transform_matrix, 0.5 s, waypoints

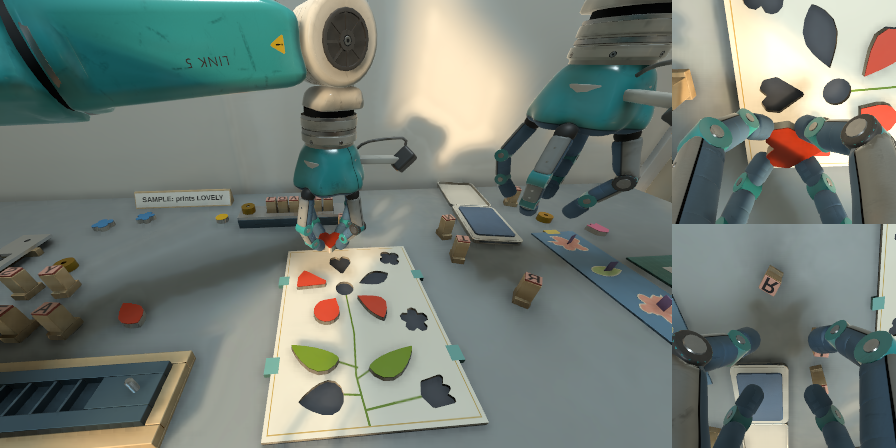R 368 -288 134, 1 -1 -100, 88 48 1, 46, tips 0 -30 123, 30 0 123, 0 29 123, -30 0 123. L 435 -57 62, -1 0 -100, -80 -60 0, 24, tips 0 19 123, 18 0 123, 0 -19 123, -20 0 123. Base. Head -10 33. Camera 164 -16 260, 82 -15 -55, -18 -98 0
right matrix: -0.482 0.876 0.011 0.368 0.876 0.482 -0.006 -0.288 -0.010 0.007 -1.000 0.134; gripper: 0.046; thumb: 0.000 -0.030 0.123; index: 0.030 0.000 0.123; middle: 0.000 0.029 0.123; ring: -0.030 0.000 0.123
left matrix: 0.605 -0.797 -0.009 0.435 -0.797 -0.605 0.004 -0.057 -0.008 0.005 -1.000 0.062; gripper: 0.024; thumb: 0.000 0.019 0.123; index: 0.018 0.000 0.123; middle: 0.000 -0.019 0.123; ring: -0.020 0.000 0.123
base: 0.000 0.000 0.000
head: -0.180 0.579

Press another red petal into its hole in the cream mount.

right matrix: -0.482 0.876 0.011 0.368 0.876 0.483 -0.005 -0.288 -0.010 0.007 -1.000 0.134; ring: -0.029 0.000 0.123
left matrix: 0.645 -0.764 -0.002 0.440 -0.764 -0.645 -0.005 -0.074 0.003 0.005 -1.000 0.032; gripper: 0.010; thumb: 0.000 0.008 0.118; index: 0.005 0.003 0.117; middle: -0.003 -0.007 0.118; ring: -0.004 0.003 0.116
